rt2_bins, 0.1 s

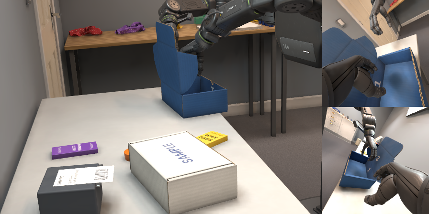R 467 -268 954, -2 30 -95, 50 83 25, 52, tips 12 7 104, 17 72 105, 3 72 105, -10 73 102, -23 72 91. L 489 -63 923, 6 -10 -99, -57 81 -11, 48, tips 13 -9 104, 17 -70 105, 3 -70 105, -11 -70 102, -23 -72 91. Base. Camera 1042 1357 1270, -28 -91 -29, -95 32 -7

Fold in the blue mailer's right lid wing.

0 147 128 128 128 128 128 87 128 128 128 128 128 128 128 128 128 128 128 128 128 128 128 128 128 112 128 128 128 103 128 128 128 128 128 128 128 128 128 128 128 128 128 128 128 128 128 128
